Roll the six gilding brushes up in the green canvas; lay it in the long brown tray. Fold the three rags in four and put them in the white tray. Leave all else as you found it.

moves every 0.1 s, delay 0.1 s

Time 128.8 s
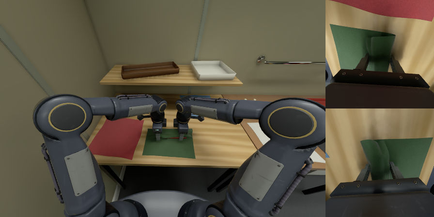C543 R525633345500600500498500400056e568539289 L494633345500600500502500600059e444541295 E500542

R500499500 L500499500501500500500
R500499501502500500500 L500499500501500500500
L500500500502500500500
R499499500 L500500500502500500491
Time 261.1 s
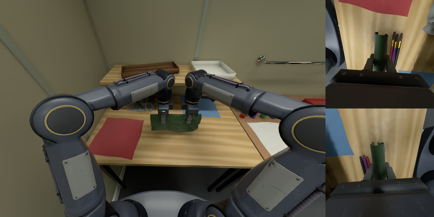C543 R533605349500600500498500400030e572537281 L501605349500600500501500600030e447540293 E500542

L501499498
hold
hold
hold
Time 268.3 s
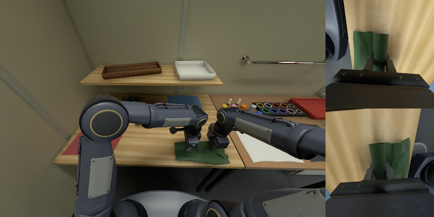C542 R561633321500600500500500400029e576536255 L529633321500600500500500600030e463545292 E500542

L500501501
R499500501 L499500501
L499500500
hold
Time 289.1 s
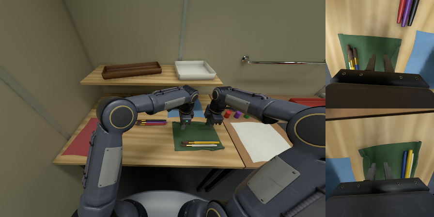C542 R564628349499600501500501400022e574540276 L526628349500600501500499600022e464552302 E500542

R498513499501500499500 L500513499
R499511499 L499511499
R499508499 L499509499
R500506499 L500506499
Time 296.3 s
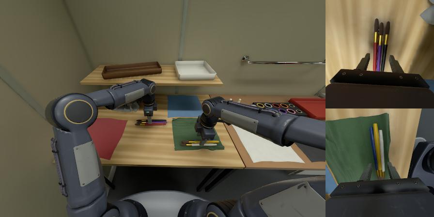C542 R546627326500600500501500400044e574536261 L478628363500600500500500600057e437548300 E500542

R500511499 L500510499500500500497
R500509499 L500509499500500500497
R500509499 L500509499500500500497
R500507499 L500507499
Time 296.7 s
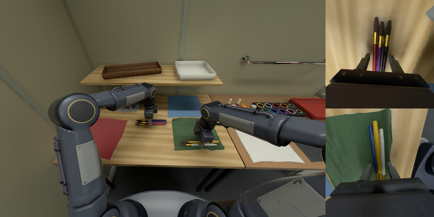C542 R546632326500600500502500400044e574536262 L478632363500600500500500600057e437549301 E500542

R500505500 L499505499
R499504500 L499503500
R499503499 L500502500
L500501499
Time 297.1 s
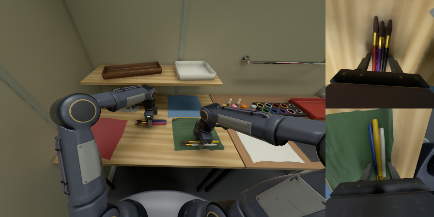C542 R546634326500600500502500400044e574537264 L478634364500600500500500600054e437550302 E500542

hold
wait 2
R500499499500500500497 L500500500500500500497
hold
hold
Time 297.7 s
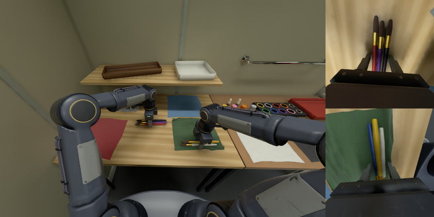C542 R546634326500600500502500400044e574536264 L478634364500600500500500600053e437550302 E500542

L499499499500500500497
R500500499500500500497
L500499499500500500497
R500500499500500500497 L500499499
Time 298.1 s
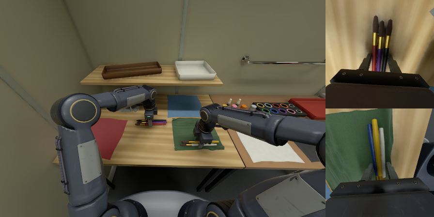C542 R546634326500600500502500400038e574536264 L478634363500600500500500600048e437550302 E500542

L500499499501500500497
R500499500500500500497
L500499499500500500497
R500499499500500500497
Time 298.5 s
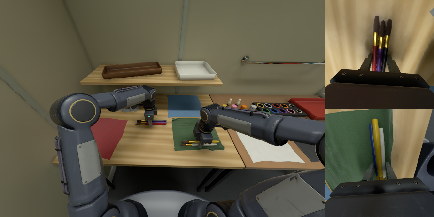C542 R546634326500600500502500400032e574537264 L478634363500600500500500600043e437550301 E500542

hold
R499499499500500500497
hold
hold
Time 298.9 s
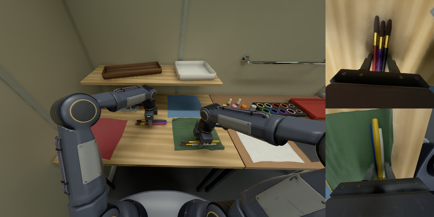C542 R546634326500600500502500400028e574537264 L478634363499600500500500600043e437550302 E500542

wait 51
R500499499
R500498499 L499497499
R500497499 L499496499
R500496499 L500496499
R500496499500501500500 L500497499
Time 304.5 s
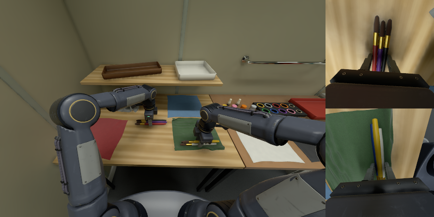C542 R546633326500600500502500400028e574536263 L478634363499600500500500600043e437549301 E500542

R499496499 L500496499
R499496500 L500496498
R501496499 L501495495
R503495499 L501495491
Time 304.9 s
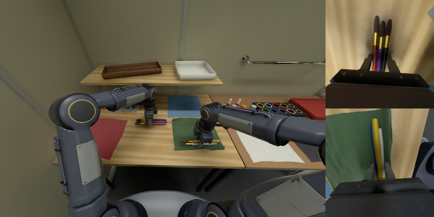C542 R546632326500600500501500400028e574536263 L478632363500600500500500600043e437549300 E500542

R505495498 L502495487
R507495497 L503496485
R510495496 L504497486
R511495496 L505498487
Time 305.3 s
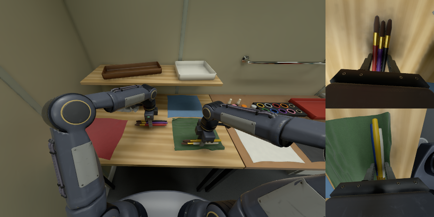C542 R548630325500600500501500400028e575536260 L479631358499600500500500600043e436546297 E500542

R511495497 L507499487
R511496497500501499500 L508499487
R511497496 L511500486
R511498496 L514499486
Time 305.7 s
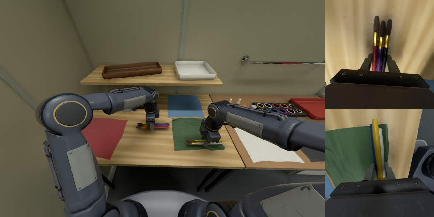C542 R553628324500600500500500400028e575536257 L482631353499600500500500600043e437545295 E500542

R511498497 L516499486
R511498497 L517499487
R512499497 L518499487
R512499497 L519499488
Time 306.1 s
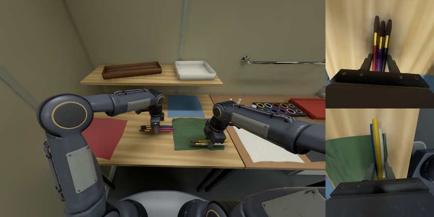C542 R558628323500600499500499400028e576536254 L489631347499600500500500600043e440544294 E500542

R512499498 L520500489
R512498497501500500500 L520500490
R513499497 L519499492
R513499497 L519498493
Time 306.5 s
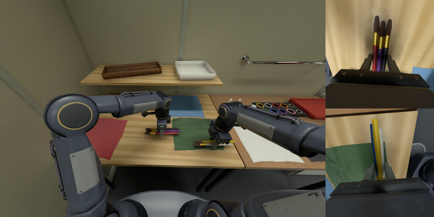C542 R563628323500600500500500400028e576536253 L497631343499600500500500600043e443544294 E500542

R513499498 L520499494
R514499497 L520500495
R514499497 L521500495
R514499497 L521499495
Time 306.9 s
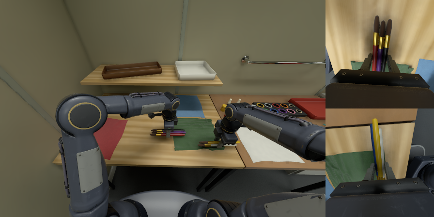C542 R570628321500600500500500400028e576536250 L507631341499600500500500600043e450545296 E500542

R514499497 L522499495
R513499497 L522500495
R510499498 L522500496
R509499498 L522499496
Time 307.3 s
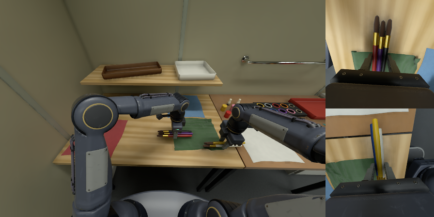C542 R576628321500600500500500400028e576536249 L516631339499600500500500600043e456547297 E500542

R506499498 L522499497
R503498499 L520500497
R501498499 L518500498
R500499499 L517499498
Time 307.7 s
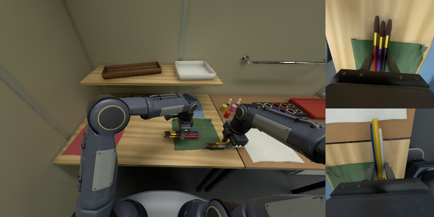C542 R578628320500600500500500400028e576536249 L525631338499600500500500600043e463549299 E500542

L517499498
L517499499
L517500499
L518500499
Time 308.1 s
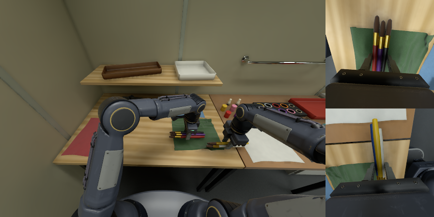C542 R578628320500600500500500400028e576536249 L533631338499600500500500600043e469552300 E500542

L517500499
L516500499
L514500499
L513500499
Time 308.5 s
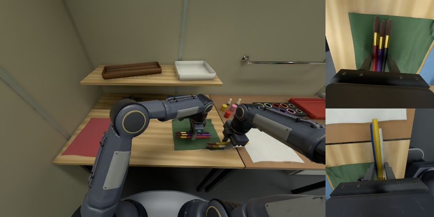C542 R578628320500600500500500400028e576536249 L540631337499600500500500600043e475555300 E500542

L510500499
L507500499
L504500499
L501501499
